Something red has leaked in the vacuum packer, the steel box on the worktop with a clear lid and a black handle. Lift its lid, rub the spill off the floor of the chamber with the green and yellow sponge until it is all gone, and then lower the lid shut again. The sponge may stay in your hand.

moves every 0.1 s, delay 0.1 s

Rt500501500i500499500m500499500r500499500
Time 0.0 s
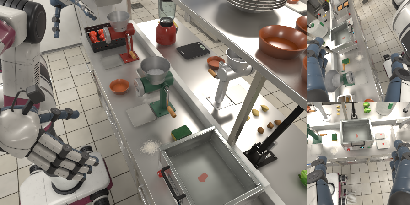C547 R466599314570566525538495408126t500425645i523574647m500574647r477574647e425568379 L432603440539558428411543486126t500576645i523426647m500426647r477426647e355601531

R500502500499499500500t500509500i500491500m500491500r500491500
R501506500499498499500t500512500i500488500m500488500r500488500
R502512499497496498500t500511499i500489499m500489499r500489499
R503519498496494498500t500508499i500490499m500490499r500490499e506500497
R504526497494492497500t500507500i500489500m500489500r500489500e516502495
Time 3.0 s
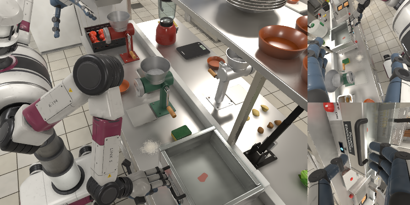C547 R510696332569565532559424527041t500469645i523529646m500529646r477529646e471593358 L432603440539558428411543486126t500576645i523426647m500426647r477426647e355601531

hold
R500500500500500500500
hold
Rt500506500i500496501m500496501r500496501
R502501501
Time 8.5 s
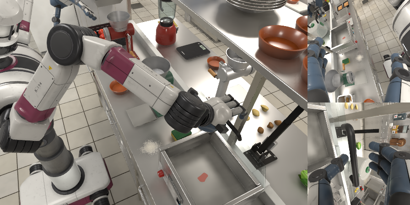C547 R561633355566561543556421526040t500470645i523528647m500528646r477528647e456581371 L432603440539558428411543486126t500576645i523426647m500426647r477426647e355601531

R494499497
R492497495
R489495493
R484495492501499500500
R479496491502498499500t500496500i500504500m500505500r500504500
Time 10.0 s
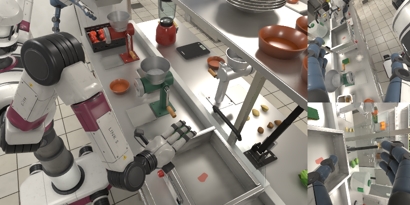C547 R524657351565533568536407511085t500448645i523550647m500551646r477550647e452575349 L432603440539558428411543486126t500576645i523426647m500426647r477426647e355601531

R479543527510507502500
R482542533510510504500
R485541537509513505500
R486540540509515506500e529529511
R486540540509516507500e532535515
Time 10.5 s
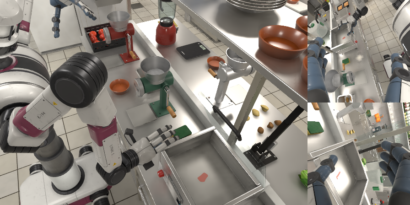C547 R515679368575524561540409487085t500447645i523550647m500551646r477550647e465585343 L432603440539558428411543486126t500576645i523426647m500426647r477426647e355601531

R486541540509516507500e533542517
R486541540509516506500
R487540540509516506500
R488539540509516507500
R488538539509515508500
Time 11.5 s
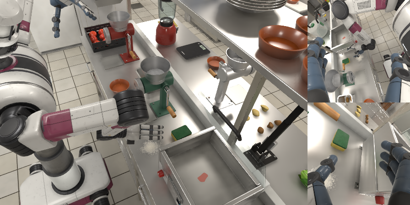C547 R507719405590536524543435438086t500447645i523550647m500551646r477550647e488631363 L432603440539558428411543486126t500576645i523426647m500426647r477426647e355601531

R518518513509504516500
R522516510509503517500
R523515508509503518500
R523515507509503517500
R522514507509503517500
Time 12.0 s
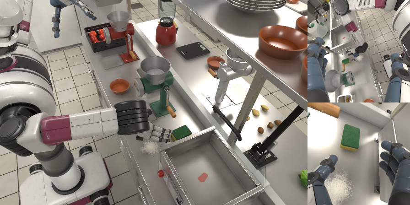C547 R516728411580556523551457426086t500447645i523551647m500551646r477550647e489632354 L432603440539558428411543486126t500576645i523426647m500426647r477426647e355601531

R520513506508503515500
R518511505507502513500
R514509504505501510500
R510506503504501508500
R506504502503501505500
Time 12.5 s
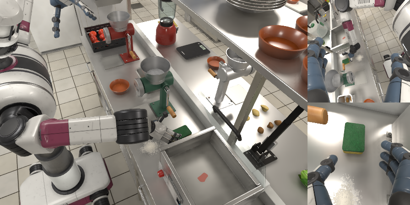C547 R526735414564571528555482419086t500447645i523551647m500551646r477550647e489632347 L432603440539558428411543486126t500576645i523426647m500426647r477426647e355601531

R503502501
hold
hold
hold
hold
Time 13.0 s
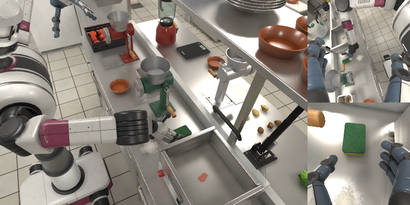C547 R527736415562572529555486418086t500447645i523551647m500551646r477550647e489633346 L432603440539558428411543486126t500576645i523426647m500426647r477426647e355601531

hold
R500499500
hold
hold
hold
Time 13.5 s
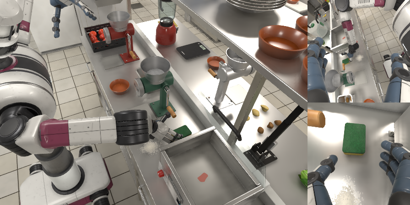C547 R527736415562572529555486418086t500447645i523551647m500551646r477550647e489633346 L432603440539558428411543486126t500576645i523426647m500426647r477426647e355601531

R503502503
R507506505
R512511509500499501500
R517515512
R520518515500499500500
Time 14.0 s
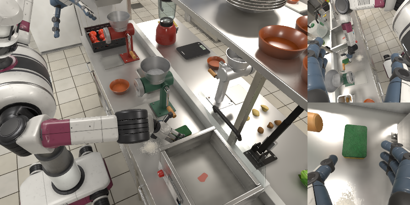C547 R531739418562573530556486418086t500447645i523551647m500551646r477550647e490635349 L432603440539558428411543486126t500576645i523426647m500426647r477426647e355601531

R521520516t500506500i500496500m500495500r500496500
R520519515501499500500t500514500i500488500m500488500r500488500
R517516513t500513500m500488500r500488500
R512511508t500509500i500488500m500488500r500488500
R507506505i500489500m500489500r500489500
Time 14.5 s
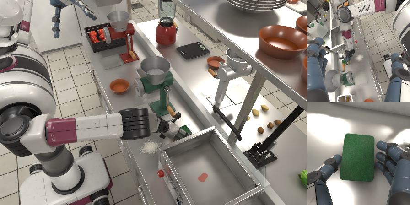C547 R541749425561573531557487419065t500458645i523540647m500540646r477540647e490644358 L432603440539558428411543486126t500576645i523426647m500426647r477426647e355601531

R503503502t500503500i500495500m500495500r500495500
R502502502t500504500i500495500m500495500r500495500
Rt500505500m500496500
Rt500505500
Rt500505500m500496500
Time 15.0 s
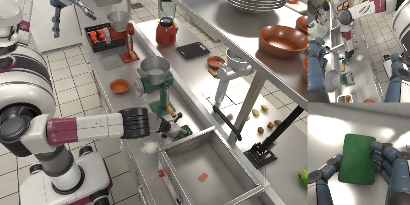C547 R543750426561573531557487419056t500461645i523532647m500535647r477534647e490646360 L432603440539558428411543486126t500576645i523426647m500426647r477426647e355601531

Rt500505500
R500501500t500501500m500499500r500499500
Rt500507498i500496499m500496499r500496499
Rt500513497i500492499m500493499r500492499
Rt500518496i500491498m500490498r500490498
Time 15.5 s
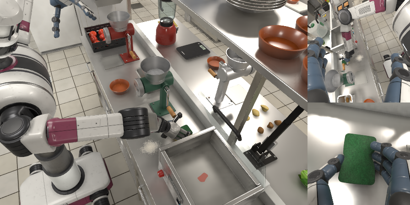C547 R542750426561573531557487419053t500463645i523531647m500534647r477533647e490646360 L432603440539558428411543486126t500576645i523426647m500426647r477426647e355601531

Ri500492499m500490499r500490499
Rt500511498
Rt500506499i500498500r500493499
Rt500503500m500494500
R498498499t500501501i500501501m500495500r500496500
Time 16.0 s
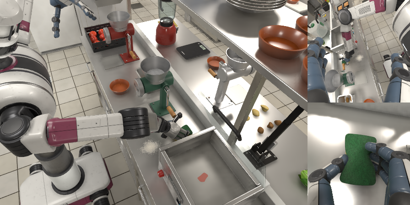C547 R543750426561573531557487419039t500473643i523521645m500530646r477528646e490646360 L432603440539558428411543486126t500576645i523426647m500426647r477426647e355601531

R494494496500502500500t500500501i500502501m500496500
R490486492500505500500r500497500
R485477487500508500500t500501500m500497500
R484467483500510501500i500501500
R485458480500513501500
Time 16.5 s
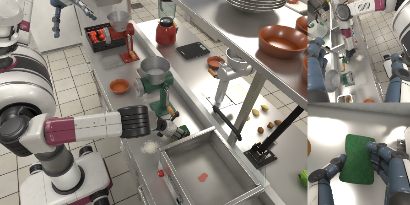C547 R537742422564573526550487414044t500468645i523522646m500530647r477529647e490640357 L432603440539558428411543486126t500576645i523426647m500426647r477426647e355601531

R489451479499514501500i500501500
R494448479499514501500t500503499
R498447479499515501500
R499447479500515501500r500497499e488463484
R500446479500515501500
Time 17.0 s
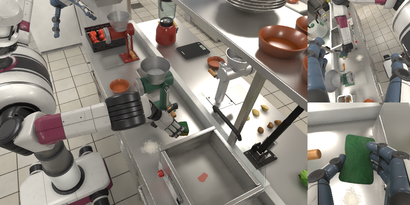C547 R533716410567574510527487405045t500467645i523523646m500530647r477529647e486619350 L432603440539558428411543486126t500576645i523426647m500426647r477426647e355601531

R500446478499515501500
R501449476499514501500
R504454472499514501500t500503500
R509464466499515501500
R513477460500515501500
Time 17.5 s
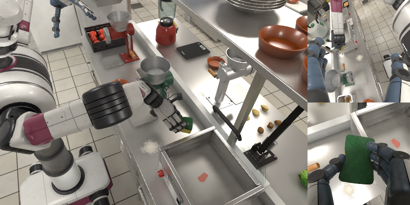C547 R534690397566574492503487401045t500466645i523524646m500530647r477529647e478602340 L432603440539558428411543486126t500576645i523426647m500426647r477426647e355601531

R516492457500515501500
R519506455499515501500
R520518455499515501500
R521525456499514501500
R520527458500514500500
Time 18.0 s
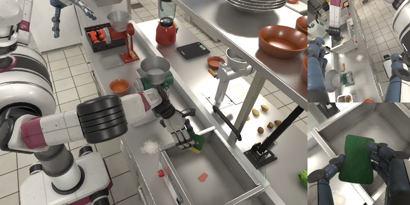C547 R542690376561576477479487403046t500466646i523523646m500530647r477529647e476603330 L432603440539558428411543486126t500576645i523426647m500426647r477426647e355601531

R519527461500513500500
R516522467500510500500
R511516476499508500500
R507509485499505500500
R503504493500502500500
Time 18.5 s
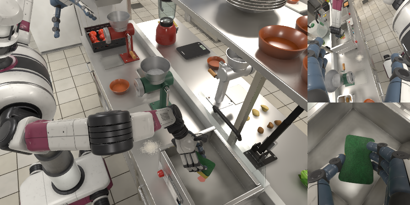C547 R551703356554576464459486410046t500466646i523524646m500530647r477529647e480611327 L432603440539558428411543486126t500576645i523426647m500426647r477426647e355601531

hold
hold
hold
hold
hold
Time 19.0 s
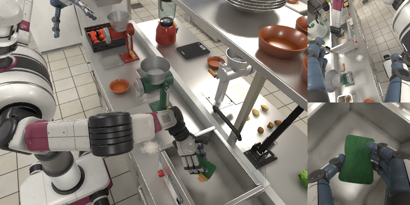C547 R551704355553576463458486410046t500466646i523523646m500530647r477529647e480612327 L432603440539558428411543486126t500576645i523426647m500426647r477426647e355601531

R501506500
R503514499
R505524498
R506530497
R505531497
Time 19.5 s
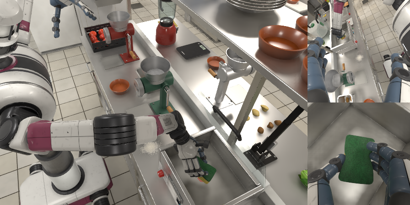C547 R553711354553576463458486410046t500466646i523523646m500530647r477529647e482615328 L432603440539558428411543486126t500576645i523426647m500426647r477426647e355601531

R504527499
R504520502
R506513505
R512507506
R517504505
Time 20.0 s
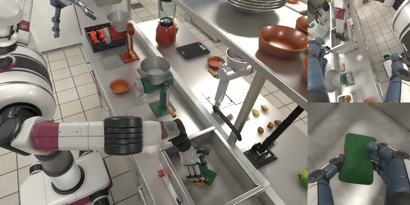C547 R556722355553576463458486410046t500466646i523523646m500530647r477529647e486623333 L432603440539558428411543486126t500576645i523426647m500426647r477426647e355601531

R517502498
R513502488
R504502480
R495501478e496500480
R487501484
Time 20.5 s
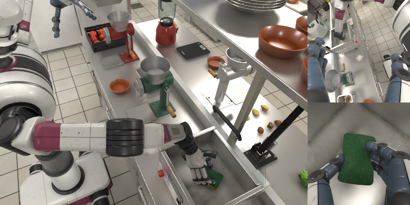C547 R561722351553576463458486410047t500466646i523523646m500530647r477529647e486625333 L432603440539558428411543486126t500576645i523426647m500426647r477426647e355601531

R482501492
R484501504
R489501514
R498501520
R507501520
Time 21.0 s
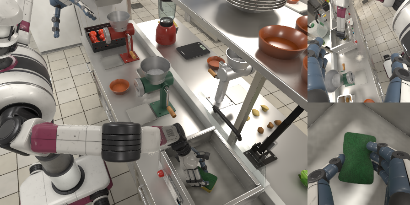C547 R555722351554576463458487410047t500466646i523524646m500530647r477529647e485624329 L432603440539558428411543486126t500576645i523426647m500426647r477426647e355601531

R515501513
R518501504
R514501492
R508501483
R499501479
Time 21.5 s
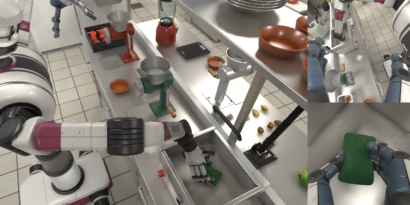C547 R561722354553576463458486410047t500466646i523523646m500530647r477529647e487626334 L432603441539558428411543486126t500576645i523426647m500426647r477426647e355601531

R490501480
R484501489
R482501499
R486500509
R492497515m500497499
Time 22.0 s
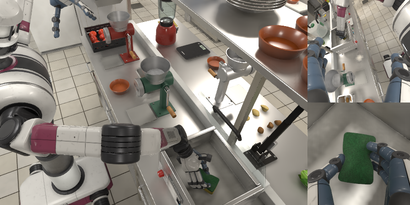C547 R556722349554576464458487410047t500466646i523524646m500530647r477529647e485624328 L432603440539558428411543486126t500576645i523426647m500426647r477426647e355601531

R498488513
R502477507500499500500
R500465501500498500500
R494457496500497499500
R485454492499496499500
